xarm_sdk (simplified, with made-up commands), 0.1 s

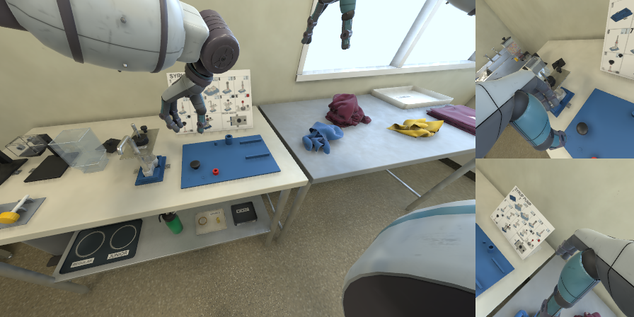R 600 -621 411, 0 0 -100, 100 0 0, 119, tips 21 -14 152, 30 130 154, 6 130 155. L 676 -151 209, 0 1 -100, -71 -70 -1, 55, tips 22 -20 153, 34 -96 154, 9 -96 154. Base. Camera 220 -45 478, 62 -40 -68, -54 -84 0
right.set_servo_cartesian([600.0, -620.7, 411.2, -179.9, 0.1, 90.0])
right.set_gripper_position(850)
right.move_thumb(21.3, -13.6, 151.9)
right.move_index(29.9, 129.6, 153.6)
right.move_middle(5.7, 130.3, 154.5)
left.set_servo_cartesian([676.3, -151.2, 209.1, -179.6, 0.3, -45.5])
left.set_gripper_position(395)
left.move_thumb(21.7, -20.2, 153.2)
left.move_index(33.9, -95.9, 154.4)
left.move_middle(9.1, -96.0, 154.3)
base.move(0.0, 0.0, 0.0)

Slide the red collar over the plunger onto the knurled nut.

right.set_servo_cartesian([600.5, -620.4, 411.1, -179.9, 0.0, 90.0])
right.move_thumb(21.2, -13.5, 151.9)
left.set_servo_cartesian([651.2, -178.5, 173.0, -179.8, 0.4, -45.4])
left.set_gripper_position(398)
left.move_thumb(21.4, -19.8, 153.4)
left.move_index(33.9, -95.7, 154.4)
left.move_middle(8.4, -95.7, 154.3)
base.move(0.1, -0.2, 0.0)
